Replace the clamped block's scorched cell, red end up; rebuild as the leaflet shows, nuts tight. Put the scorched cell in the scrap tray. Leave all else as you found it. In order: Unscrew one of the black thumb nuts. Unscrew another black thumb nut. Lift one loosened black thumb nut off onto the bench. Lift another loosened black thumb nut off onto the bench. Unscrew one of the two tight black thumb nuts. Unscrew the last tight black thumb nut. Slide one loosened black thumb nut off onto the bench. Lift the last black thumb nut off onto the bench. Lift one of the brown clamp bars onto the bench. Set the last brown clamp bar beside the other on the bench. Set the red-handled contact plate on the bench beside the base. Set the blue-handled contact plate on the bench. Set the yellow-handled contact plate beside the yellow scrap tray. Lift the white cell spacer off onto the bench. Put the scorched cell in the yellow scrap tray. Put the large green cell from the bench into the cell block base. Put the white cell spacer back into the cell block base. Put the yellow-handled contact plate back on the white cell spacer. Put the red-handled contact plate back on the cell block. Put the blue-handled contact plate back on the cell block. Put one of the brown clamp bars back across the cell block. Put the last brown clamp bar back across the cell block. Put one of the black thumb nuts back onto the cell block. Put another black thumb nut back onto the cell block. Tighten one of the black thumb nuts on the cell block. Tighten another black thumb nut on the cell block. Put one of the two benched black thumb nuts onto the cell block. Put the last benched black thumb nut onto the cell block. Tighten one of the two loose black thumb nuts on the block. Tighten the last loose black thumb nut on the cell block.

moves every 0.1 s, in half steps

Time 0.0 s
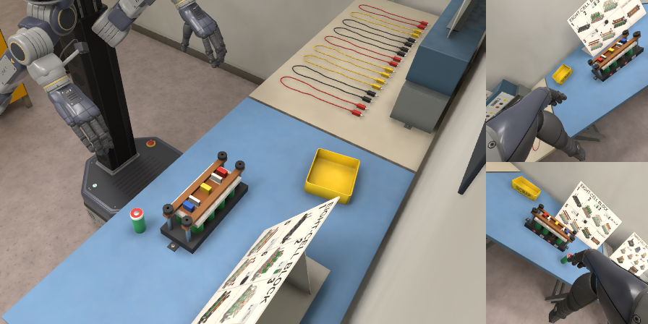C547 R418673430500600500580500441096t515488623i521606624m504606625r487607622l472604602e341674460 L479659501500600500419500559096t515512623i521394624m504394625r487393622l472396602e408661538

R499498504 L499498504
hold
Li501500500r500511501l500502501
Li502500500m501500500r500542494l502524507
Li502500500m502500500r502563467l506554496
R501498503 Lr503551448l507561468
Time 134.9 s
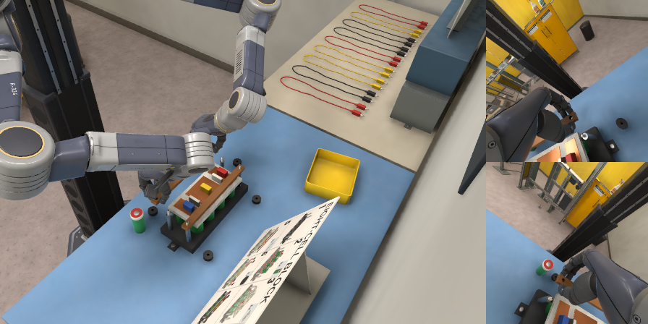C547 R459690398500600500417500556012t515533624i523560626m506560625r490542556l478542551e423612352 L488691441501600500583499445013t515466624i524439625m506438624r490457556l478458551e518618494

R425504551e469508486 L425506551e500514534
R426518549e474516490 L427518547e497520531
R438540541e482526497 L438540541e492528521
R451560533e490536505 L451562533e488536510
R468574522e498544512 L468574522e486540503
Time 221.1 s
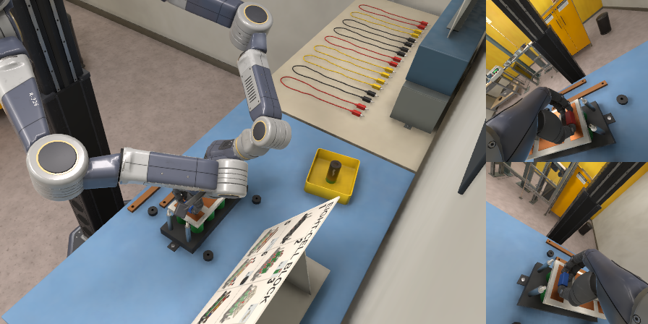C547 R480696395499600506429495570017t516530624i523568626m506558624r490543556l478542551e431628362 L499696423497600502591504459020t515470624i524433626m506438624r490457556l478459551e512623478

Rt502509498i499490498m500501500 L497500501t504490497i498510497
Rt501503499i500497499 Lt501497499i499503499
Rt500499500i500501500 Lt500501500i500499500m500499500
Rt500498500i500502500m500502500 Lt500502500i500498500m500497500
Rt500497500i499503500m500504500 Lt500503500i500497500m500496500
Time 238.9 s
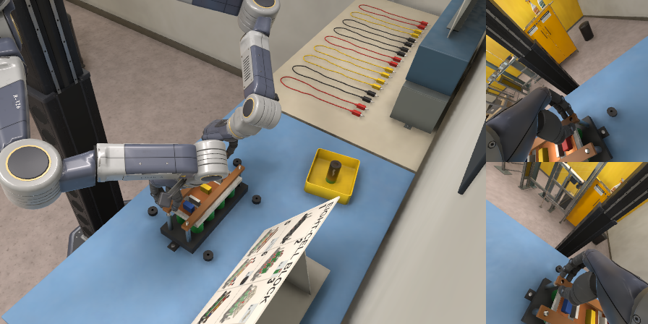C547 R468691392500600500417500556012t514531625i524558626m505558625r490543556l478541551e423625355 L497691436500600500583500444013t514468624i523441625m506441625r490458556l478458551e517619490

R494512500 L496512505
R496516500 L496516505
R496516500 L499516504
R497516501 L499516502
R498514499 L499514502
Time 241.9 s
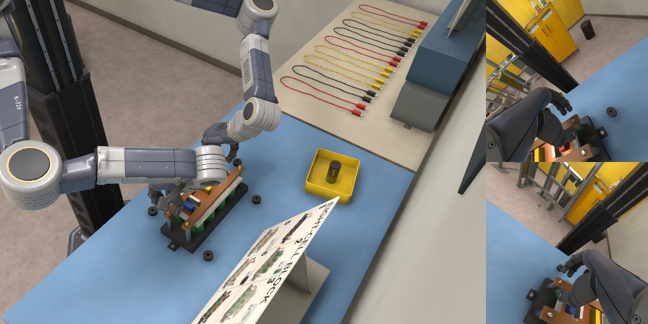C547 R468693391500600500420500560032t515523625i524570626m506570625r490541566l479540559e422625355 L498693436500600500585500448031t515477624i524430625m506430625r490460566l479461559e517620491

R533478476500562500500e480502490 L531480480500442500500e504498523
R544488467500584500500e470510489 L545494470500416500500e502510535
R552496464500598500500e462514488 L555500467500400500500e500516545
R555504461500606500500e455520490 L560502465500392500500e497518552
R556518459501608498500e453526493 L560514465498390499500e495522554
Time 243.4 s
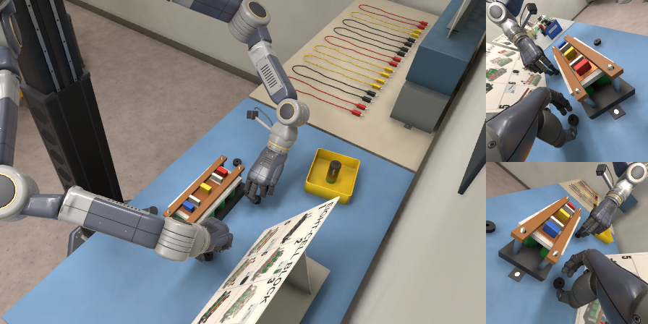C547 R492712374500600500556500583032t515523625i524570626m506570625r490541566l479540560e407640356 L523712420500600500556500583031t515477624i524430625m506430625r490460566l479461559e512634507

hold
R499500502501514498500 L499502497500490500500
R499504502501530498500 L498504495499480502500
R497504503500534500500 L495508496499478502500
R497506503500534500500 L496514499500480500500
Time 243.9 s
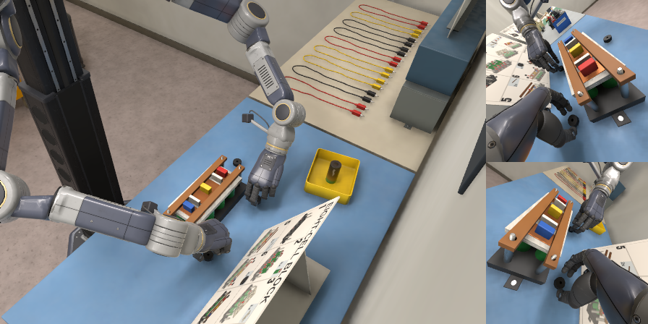C547 R492713374500600500569500572032t515523625i524570626m506570625r490541566l479540560e402641356 L523713419499600500546500589031t515477624i524430625m506430625r490460566l479461559e512635509

R499520504501522498500 L496520499500488500500
R499530502501508498500 L498524499
R499522502500502500500 L500518500
R499508502
R497502501 L499500502
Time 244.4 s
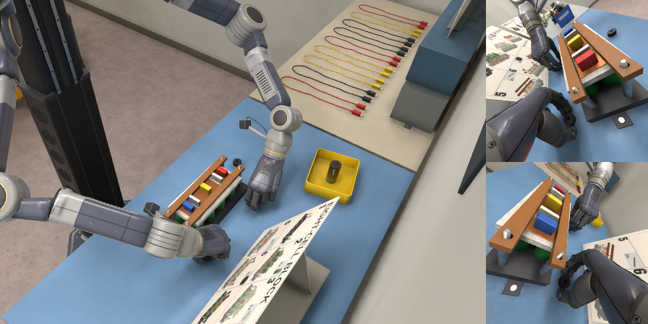C547 R492718374500600500577499564032t515523625i524570626m506570625r490541566l479540560e400645358 L523718419499600500541500591031t515477624i524430625m506430625r490460566l479460559e510638508

hold
hold
hold
Rt500506500i500495500m500496500 Lt500496500i500504500m500504500
R497498501t500507500i500494500m500495500e504494495 Li500505500
R496498500t500507500i500494500m500495500 Lt500496500i500505500m500504500
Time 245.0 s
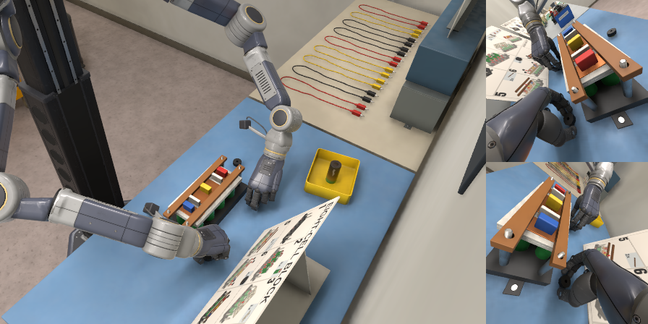C547 R492718374500600500576499564024t515527625i524566626m506566625r490541566l479540560e400644358 L523718419499600500541500591026t515474624i524433625m506433625r490460566l479461559e510638508

R496498499t500503500 Lt500496500i500505500m500504500
Rt500506498i499497499m500497499r500500499l500500499 Lm500504500
Rt501511496i499495498m500495497r500500497l500500497 Lt500499500
Rt501515495i499493498m499493497 Lt500496499i500502499m500501499
Rr500500497l501500497 Lt501491498i499504499m500502499r500500498l500500498
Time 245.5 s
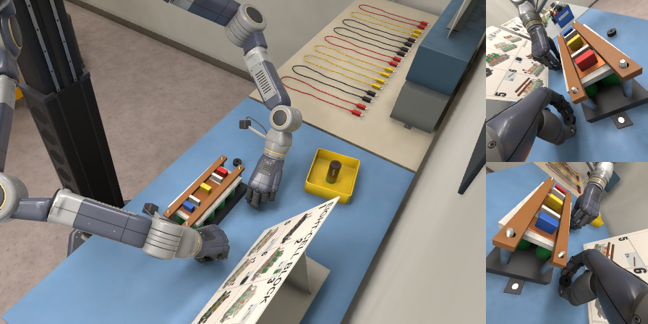C547 R492718374500600500576499564018t515531624i524563625m506565625r490541564l479540557e400644358 L523718419499600500541500591020t515472624i524437626m506437625r490460566l479461559e510638508

R497496501t501513496r500500497l501501498 L497496501t501487496i499505498m500504498r500500497
R497488501r500500497l501501498 L497488501501498498500m500505498l501500497e506488500
R497470501r500500497l500500498 L497472503t501488497i499507498m500507498r500500497e510480508
R497452503500494500500 L497454503500496500500i499508498r500500497l501500498e513474516
R494426504500480500500r500500497l500500498 L494428504500484500500t501488497l500500498e519458530
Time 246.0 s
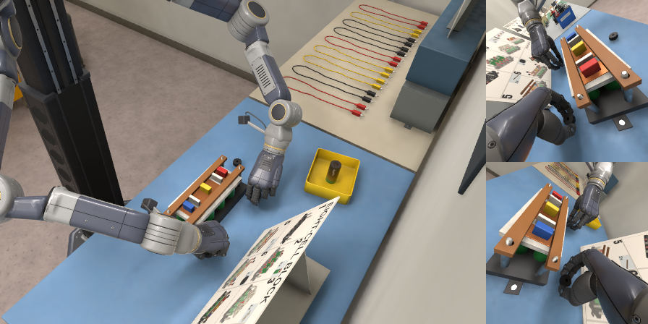C547 R492712374500600500575499566017t515532624i524563625m506565625r490540560l479540554e399642356 L522712419500600500539500592018t515470624i524438625m506437625r490460561l479460556e512634511

R493408506500466500500 L493410506500468500500t501487496i499507498r500500497l500500498e521442540
R490424509500456500500 L493426508500458500500m500506497l500500498e519436541
R488448510500450500500t500512497r500501498l500501498 L490450509500452500500r500499497l500499498
R489460507500446500500 L488460508499450502500l500499498e511450521
R491464507500446500500 L486462508499448502500e506462517
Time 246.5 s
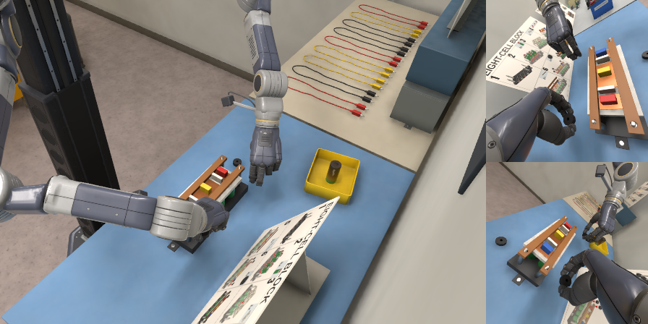C547 R489694376501600500542500591017t515531624i524563625m506565625r490541557l479541551e405632352 L521695421500600500501500600018t515470624i524438625m506437625r490459558l479460552e517618520

R490474509500446500500r499501499 L485472507499448502500e501484513
R488484508499446502500 L486482510500446500500r499499499l500499499e494514511
R488488508499446502500 L486488510500446500500
R488490508500442500500 L488488508500440500500
R483494511500422500500e566474523 L485492511502422501500r500498499
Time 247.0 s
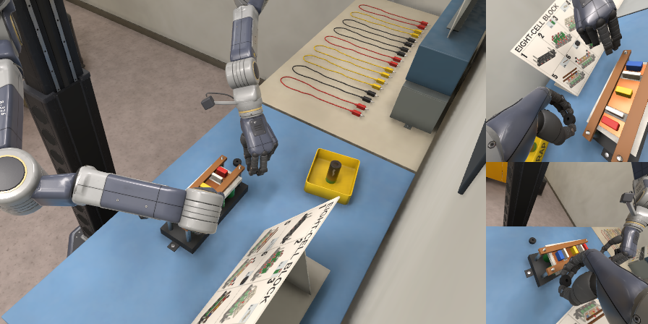C547 R487689378501600500490500599017t515531624i524562625m506565625r490542556l478541551e418627353 L517690423499600500452500588018t515470624i524438625m507437625r490459556l478458551e514624524

R480498514498402499500e579466529 L482496513500404500500
R480498514498394499500 L480498514501396498500
R480500514497394501500 L477500515501396498500e477564412
R478502513499400502500 L477504515503400499500e477550408
R481504512500410500500 L480506514503412499500e472542415
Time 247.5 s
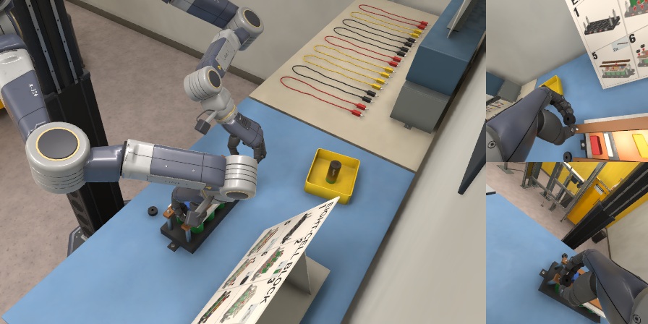C547 R482689381501600500413500549017t515531624i524562625m506565625r490542556l478541551e435620361 L513689427500600499401500513018t515470624i524438625m507437625r490457556l478458551e508642507

R486506510500430500500 L483508511502432501500e475530435
R489506507497452501500 L486508508502452501500
R493504506498474499500 L492506505502474501500
R497504503 L495504502
R497502501 L497502501502498501500
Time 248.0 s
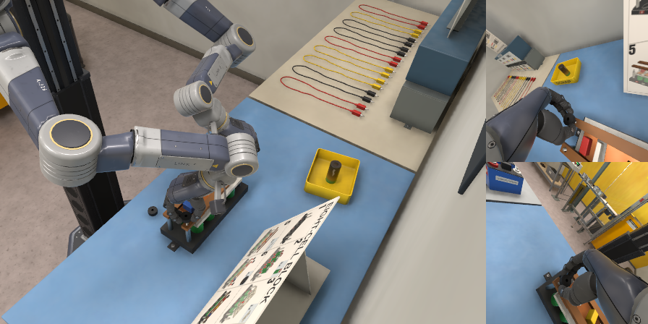C547 R480691383501600500401501511017t515531624i524562625m506565625r490542556l478541551e438619363 L510691428500600499403500474018t515470624i524438625m507437625r490457556l478458551e503647497

hold
R497498501500500500500
hold
hold
Le484518503
Le467536503
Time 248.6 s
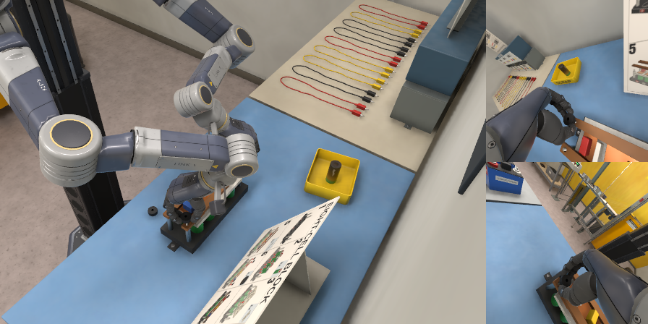C547 R480691383501600500401501511017t515531624i524562625m506565625r490542556l478541551e438619363 L510691428499600500404499474018t515470624i524438625m507437625r490457556l478458551e502649497

Le461540502
Le463536501
hold
hold
hold
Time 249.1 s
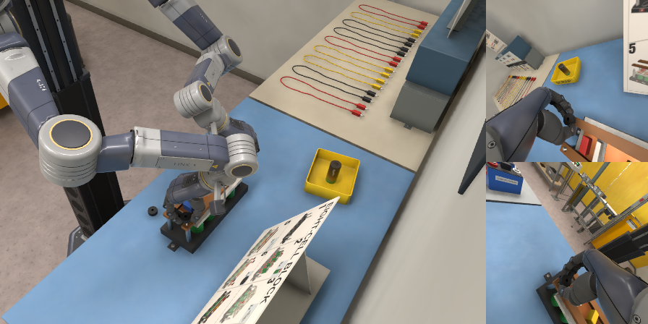C547 R479691383501600500401501511017t515531624i524562625m506565625r490542556l478541551e438619363 L510691428499600500403499474018t515470624i524438625m507437625r490457556l478458551e495656497

R500500500 L500502500499500497500
R503504499499500502500 L500504500
R500506500 L497506501
R497506501 L497508501
R497506501 L499508502
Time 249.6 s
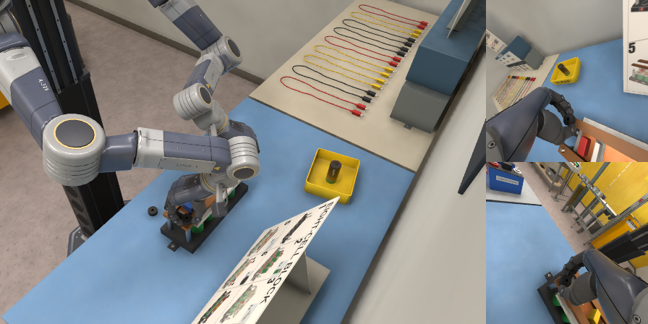C547 R480692382500600500401500511017t515531624i524562625m506565625r490542556l478541551e438619364 L510692428500600500403500474018t515470624i524438625m507437625r490457556l478458551e494656497

R497506501 L499506502
R499506502
L499502502
Lt502486496i499506498
hold
hold
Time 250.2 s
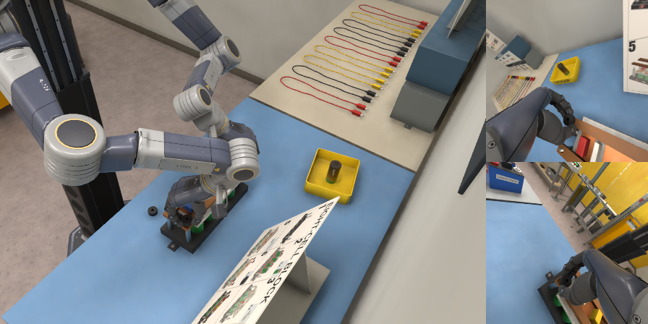C547 R480693382500600500401500511017t514531624i524562625m506565625r490542556l478541551e439620365 L510693428501600499403500474018t515471624i524439625m506437624r490457556l478458551e494657498

R497500501500548500500e485508490 L497502501500550500500
R497500501500598500500 L497502503500598500500
R497500501500614500500e441526463 L497500503500614500500e526468614
R497500501501616498500 L499500502503616499500
R497498503501614498500e407532457 L501500503503616499500e540422598
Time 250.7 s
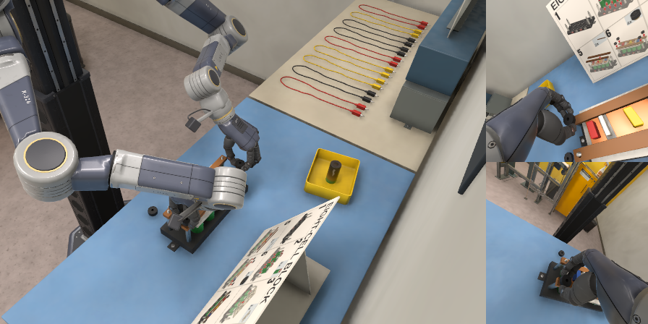C547 R480693382500600500438500579017t514531624i524562625m506565625r490542556l478541551e426625357 L510693428501600500414500551018t516471624i524439625m506438624r490457556l478458551e499650520

R497498503500610500500 L502498501500612500500
R497500503500596500500e409530475 L502498501499598502500e553396546
R499498504501582498500 L503498499499582502500
R499498504501574498500 L503496499497574501500
R499498504503566499500e435518497 L501496498497568501500
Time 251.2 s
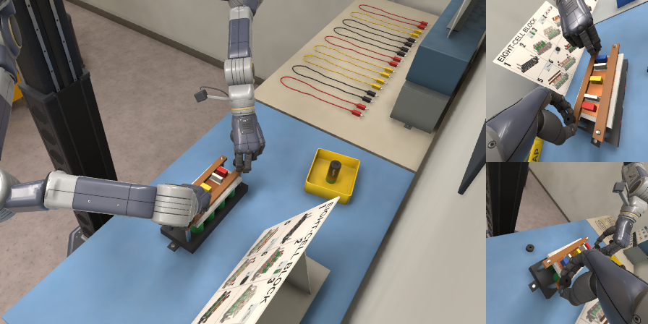C547 R479693383500600500514500599017t514531624i524562625m506564625r490542556l478541551e402633351 L510693428500600501477499597018t517471624i524439625m506438624r490457556l478458551e512624530

R499498504502562501500t502513496r500501499 L498498499498562499500
R499498504500560500500 L498498499498562499500t499486497m499504499
R499498504498566499500 L497498501498566499500e496534482
R500498504500572500500 L496498500498572499500e490558475
R501498503500576500500 L496500500499578502500t498486495
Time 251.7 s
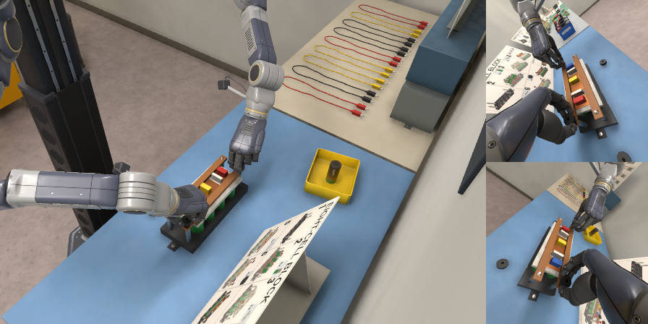C547 R479693383500600500574500567017t514530624i524561625m506564625r490542556l478541551e386637352 L510693428501600500544499590018t517470625i524438625m505438625r490457556l478458551e514623525

R499498502500580500500 L497500501499582502500
R499498502500582500500 L497500501500586500500e514500422
R499500502500586500500 L497500501500590500500
R499500502500590500500 L498500499502592501500e510486399
R497500503500600500500 L500500500502600501500
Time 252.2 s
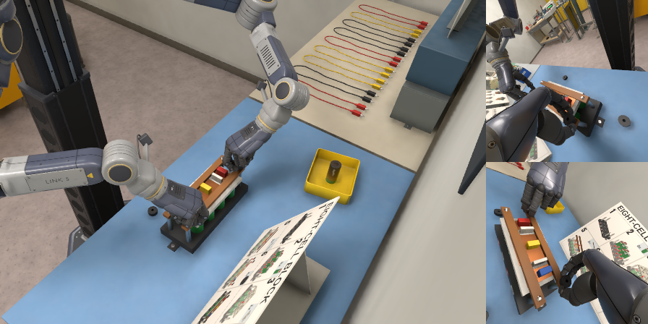C547 R479693383500600500600500494017t514531624i524561625m506564625r490542556l478541551e378648361 L510693429501600500595499530018t515470624i524438625m505437625r490457556l478458551e517624505

R499502504499608502500 L499500502500608500500e499468382
R499502504499610502500 L497498501500610500500
R498500506499610502500e588546567 L500498500501610498500e482472395
R499502504499610504500t504513496m501493497r500501500 L499500502503610499500
R499502502499608504500e610502532 L497500501503608499500e478476428
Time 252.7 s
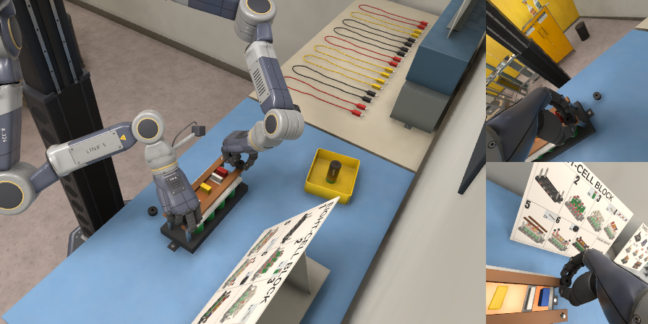C547 R480693383501600501546500411017t514531624i524562625m506565625r490543556l478541551e396665381 L510693429500600499575499434017t515470624i524438625m505437625r490457556l478458551e514617478

R499502502499578504500 L497500501501578498500t500487497m501506498
R499500504499536502500 L497500501500534500500
R499500504 L497500501500508500500
hold
Rt503512497 L499500502i499506499
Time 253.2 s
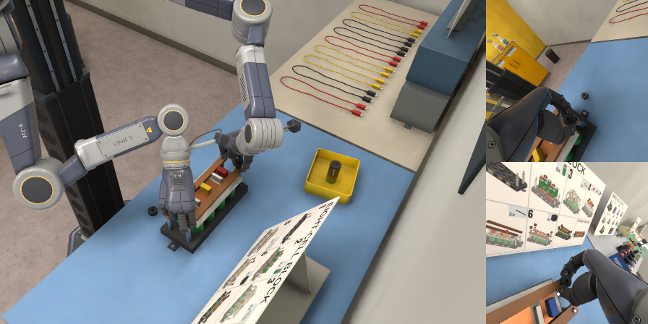C547 R480693383501600500511500401017t514531624i524562625m507565625r490543556l478541551e406664383 L510693429500600500547499412018t515470624i524438625m507437625r490457556l478458551e512614472

R497500503499498504500t501506499i499497499m500497499 Lt500494498i500503499m500503499
R496498500t500499500i500501500m500501500 L497498501t500501500i500500499m499500500
R496498500501496503500t500499500i500502500m500502500 L497498501500496500500t500502500i500498500m500498500
R496498500501490503500t500498500i500503500m500503500 L497498501500490500500t500503500i500497500m500497500
R495498502499462502500t500497500i500504500m500504500 L497498501500462500500t500503500i500496500m501496500
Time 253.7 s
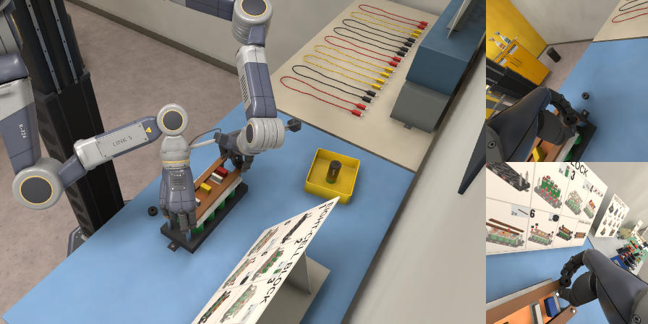C547 R480693383500600500516500401021t514529624i524564625m507567625r490543556l478541551e405664383 L510693429500600500550500414022t515472624i524436625m506435625r490457556l478458551e512615473

R496500500500424500500t500495500i500505500r500498502l500499501e428504482 L497498501500424500500t500504500i500495500m500496500r500502502l500501502e511516534
R496500500500398500500i500504500m500501500r500499504l500499503e405494469 L497498501498398499500m500497500r500501504l500501503
R497498501500388500500r500498507l500498506e404476454 L499498502498388499500i500497500r500503505l501503504
R497498501503388499500t501499500m499500500l501499505 L499498504500390500500r500501506l501501505
R498498499503392499500r500500504e443434419 L499498502497392501500r500500504e513522603
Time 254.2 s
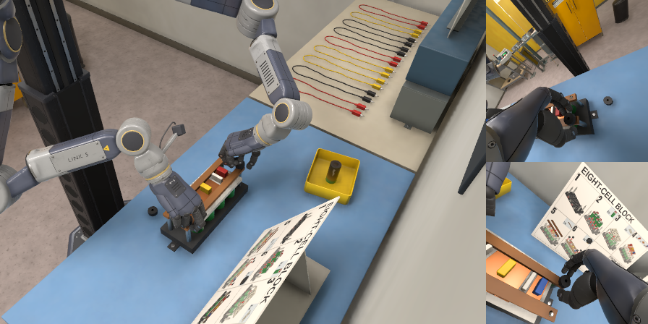C547 R479693383499600500588500452030t514524624i524569625m507569625r490541562l478539556e383660373 L510693428501600501599499486031t515476624i524431625m507431625r490460561l479461555e517620490

R501498498500398500500r500500502l501500502 L497500501497398501500r500500504l500500503
R501498498502404501500r500500502l500500502 L497498501497404501500e498518597
R500496500503410499500 L497498501498408499500r500500502l500500502
R500496500503412499500r500500502l500500502e527434450 L497498503498412499500r500500501e489502586
R501496503503414499500r500499501 L497498503498414499500r500500501
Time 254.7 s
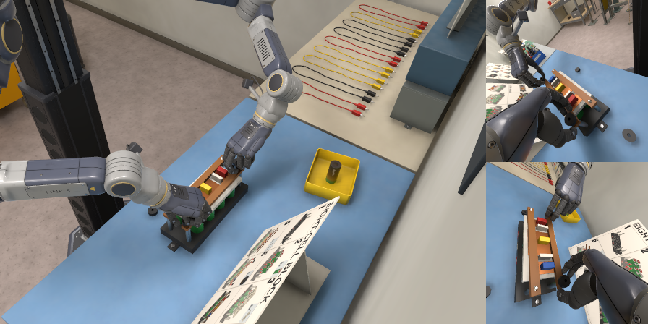C547 R479693383499600499592501539030t515524624i524569625m506570625r490541565l479539559e381639353 L510693428501600500571499570031t515476624i524430625m507431625r490460566l478461559e516623517

R500496504503420499500 L497498501498420499500e492484557
R499498502503426499500 L497498501500426500500
R499500502501430498500 L500498500499430502500
R499500502500434500500 L500498500497436501500e497490520
R499498502500436500500 L497498501498438499500e481536523
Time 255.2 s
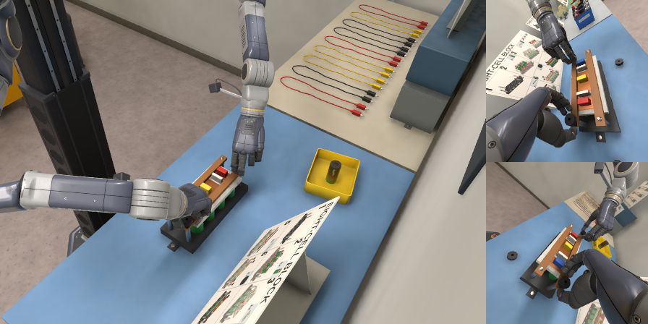C547 R480693383500600500545500589030t515524624i524569625m506570625r490540566l479539560e395634351 L510693428501600500510500599031t515476624i524430625m507431625r490460566l478461560e515618528

R497498501500436500500 L499498502500436500500e466574522
R498498499500428500500 L501498503500428500500
R498500499500420500500e587474513 L502500505500420500500
R500500500500410500500 L500502504499408497500
R499500502498400499500e600468531 L497504503501396498500
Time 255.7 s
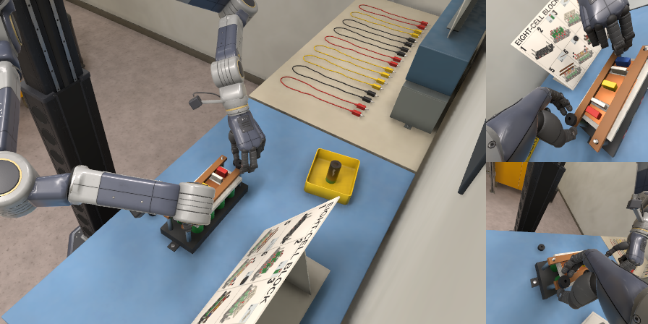C547 R480693383500600500474500597030t515524624i524569625m506570625r490540566l479539560e416628354 L510693429500600500442500582031t515476624i524430625m507431625r490460566l478461560e503641529

R497500501498392499500 L495502502501388498500e455590415
R498500499500388500500 L495502502501386498500
R498500499500386500500e575470545 L496502500500386500500e469546382
R497500501498388499500 L497502501502386501500
R497498501498420499500 L497500501504420500500
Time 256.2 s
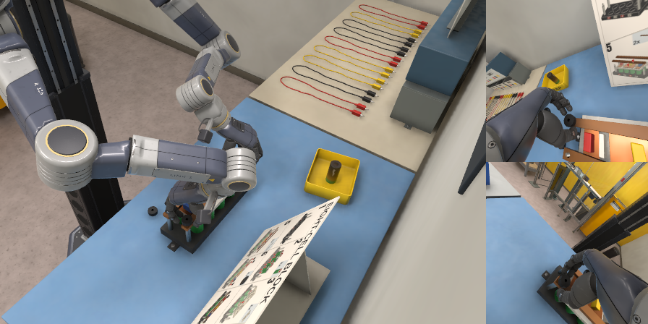C547 R480693383500600500403500525030t515524624i524569625m506570625r490540566l479539560e437620363 L511693428500600498401500489031t515476624i524430625m507431625r490460566l478461560e492658503

R497500501499466502500 L493502502504466500500
hold
R497500501
Rt500502500i500499500m500499500 Lt500499500i500501500m500502500
Rt500505500i500496500m500496500 L497498501t500496500i500504500m500505500
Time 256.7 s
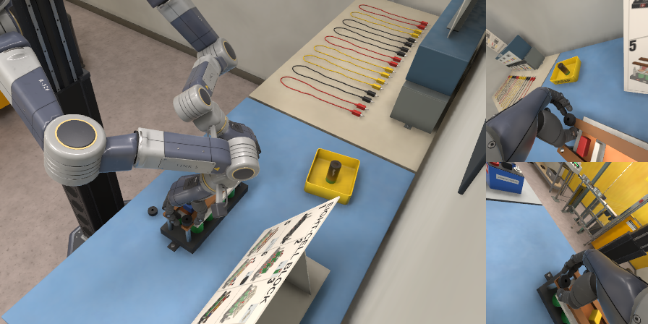C547 R480693383499600500401499510030t515524624i524569625m506570625r490540566l479539560e439620365 L510693429501600500403501474031t515476624i524430625m507431625r490460566l478461560e491659498

R497498501499502497500
Rt500505500i500495500m500496500 L496498500499502502500t500496500i499504500m500505500
Rt500504500i500495500m500496500 Lt500496500i499504500m500505500
Rt500499500i500495500m500496500 Li500504500m500502500
R497498501500502500500i499500500m500495500 Lt500501500i500499500
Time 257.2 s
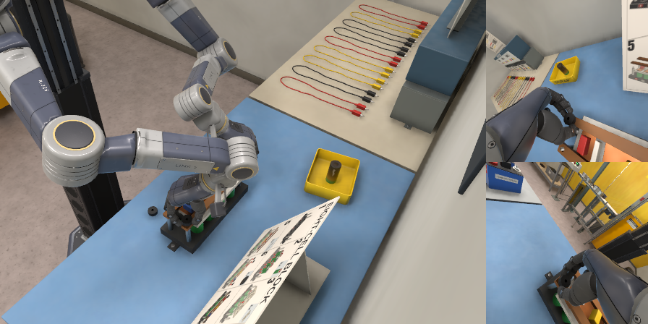C547 R480693383500600499401500511020t515528625i524563626m506564625r490540566l479539560e438620364 L510693429500600500403500475021t515472624i524436625m507436626r490460566l478461560e491659498

Rt500506498i499498499m500499499l500500499 L497500501500502500500t500495498i500501499m500504498r500500499l501500499
R497500501500504500500t501512497i499495498m500497498r500501498l500500498 L497500501500504500500t501489497i499504498m499506497r500500497l501500497
R499498502500536500500t501514497m500496498r500500497l501500497e492504493 L497498503500536500500t501486496i499507498m499508497e511494534
R497498501501582498500t501511498r500500497 L497498503500582500500t501488497r500500497e519486582
R497498501501608498500r500500497l501501497 L499498504500608500500r500500497l500500498e523472609
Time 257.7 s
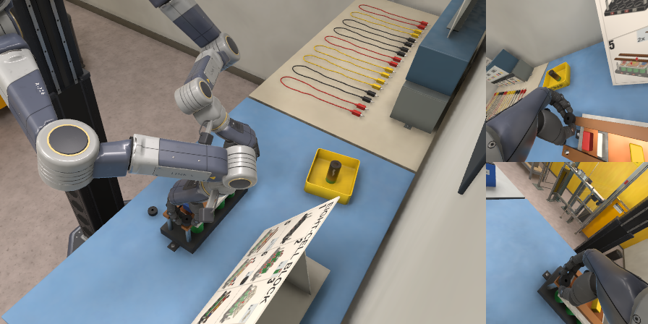C547 R480693383501600499409501541018t514530624i524563625m506563625r490540563l479539557e435621362 L510693429500600500400500505018t516470624i524436625m506438625r490460563l479461557e493657507

R497498503500614500500i499494498r500500497 L499498502500614500500l500500498
R497498503502614501500t502510497m500495498r500500497l500500498e417532460 L499498502500614500500t499488497m500506498r500500497l500499498e538434599
R497498501503612499500r500500497l500500498 L500496500499612502500r500500497l501499498
R499496502501600498500t502512497l500500498e406530471 L501496498499600502500e555402553
R499496504500586500500t502513496i498493498m500495498r500501497l500501498 L501496498497586501500r500499497l500499498
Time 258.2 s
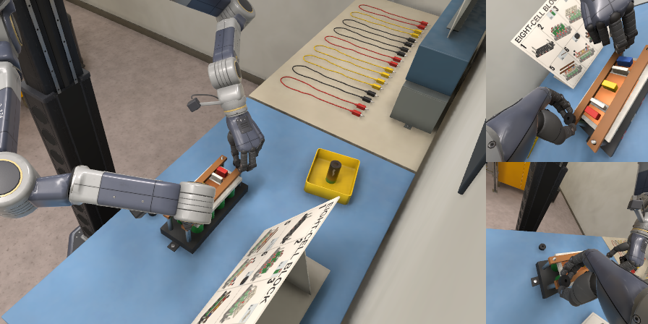C547 R480693383500600499490501599018t515530624i524563625m506563625r490540559l479540554e411630352 L510693429500600501454499589018t516470624i524436625m506438625r490460559l479460554e505638530

R499498504502578501500t502514496l500501498e425522489 L501494498497578501500
R499496504501572498500 L499494497499572502500
R499496504501568498500r499501499l500501499 L497496497499568502500r499499499l500499498
R499496504501568498500l500501499e442512502 L496496499497568501500
R499496502500572500500 L496496500497572501500
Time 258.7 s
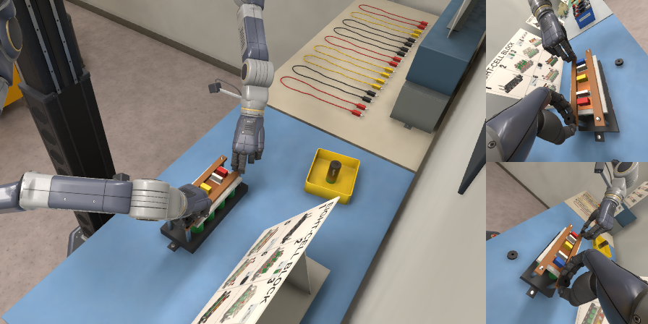C547 R480693383500600500556500583018t515530624i524563625m506562625r490542557l478542551e391635351 L510693428500600501521499598018t515470624i523437625m506438625r490459556l478458551e514621528

R499496502500576500500r500502499 L494498500497578501500r500498499
R499496502500580500500 L493498502497582501500
R499496502500580500500 L495498502500582500500
R499498502501582498500 L496498500500584500500e516496418
R497498501501586498500 L496498500500588500500
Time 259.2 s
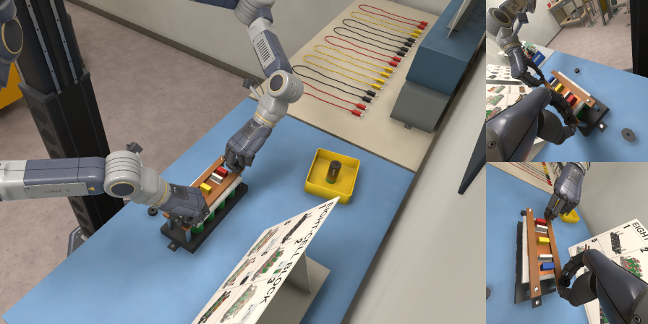C547 R480693383500600500597500522018t514530624i524563625m506562625r490543556l478542551e379640354 L510693428500600500583500556018t515470624i523437625m506439625r490457556l478458550e516625513

R497498501500590500500 L496498500500592500500
R497500501499600502500 L497498503502600501500e503476390
R497500503497608501500t504515496 L497498503503608499500
R497500503497612501500 L497498501501610498500e486474390
R497500503499612502500e588544567 L497498503500610500500
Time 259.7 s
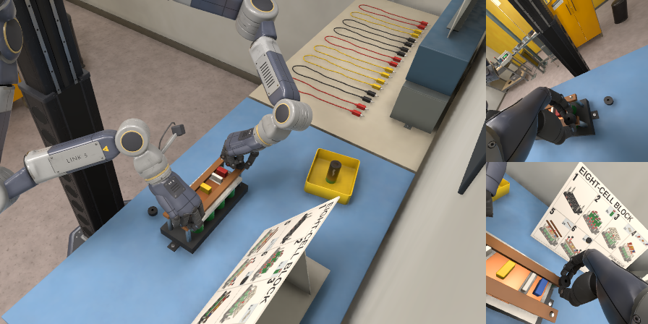C547 R480693383501600501575500433018t514530624i524563625m506563625r490543556l478542551e387662375 L510693428500600499594500465018t516470624i524437625m506439625r490457556l478458550e516620486

R497500501499610502500 L497498503503612499500t498487496i499505499m500504498
R497500501497606501500e604502530 L497498503503606499500
R497500501497570503500 L499498502503568499500
R497500501499526504500 L497498501501526498500
L497498503
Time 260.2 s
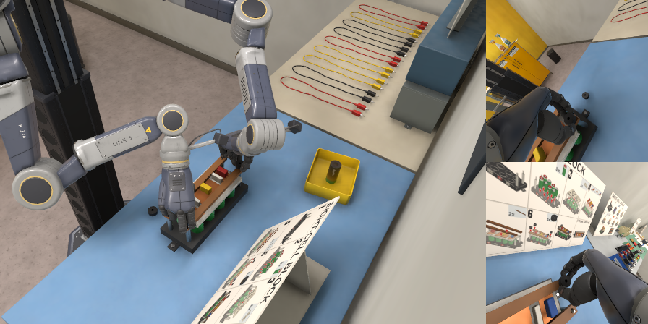C547 R480693383501600500511500401018t514530624i524563625m506563625r490543556l478542551e405664383 L510693428499600500547500412018t515470624i523436625m506438625r490457556l478458550e512616473

L497498503501502498500
Rt504512497i499494499m500496499 Lt499490497i500504499
Rt501504499i500498499m500498499 Lt499496499i500502499m500502499
Rt500499500i500501500m500501500 L497498503501498498500t500501500i500499500m500499500
R497500501500494500500t499498500i500502500m500502500 L499498504501494498500t500502500i500498500m500498500
